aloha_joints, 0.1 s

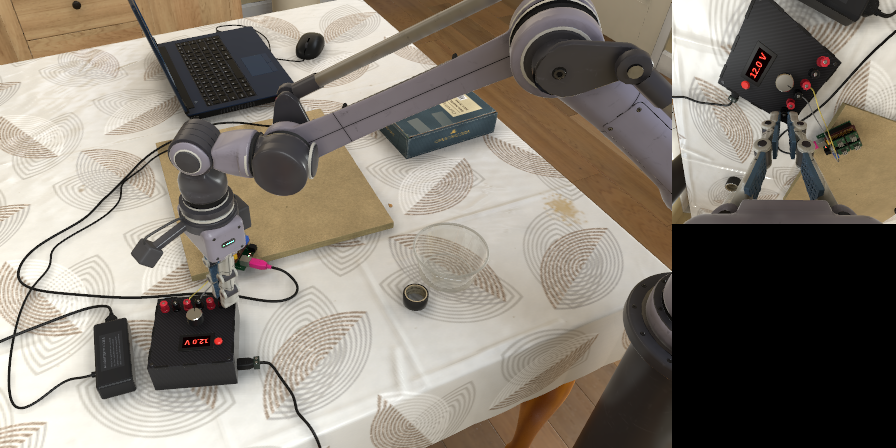R joints -10 52 122 0 90 -49, 580 107 81, 0 0 -100, 86 -51 0, 9. Camera 242 555 715, 26 -68 -69, -93 -36 -1
[-0.181, 0.910, 2.135, 0.005, 1.572, -0.860, 0.09]

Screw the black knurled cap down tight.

[-0.187, 0.908, 2.137, 0.005, 1.578, -0.347, 0.08]
